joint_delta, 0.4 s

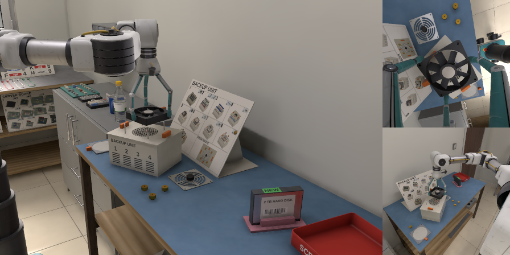R joints 91 48 -87 115 91 -92 -67, 541 -183 1037, 1 1 -100, -69 72 0, 131, tips 0 -72 200, 60 36 200, -64 37 200. Torso joints 420. Base. Camera -35 -1371 1463, 50 79 -35, 85 -53 1

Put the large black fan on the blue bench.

R505628496500501496730485t500523501i475485500m530478501 B500500500
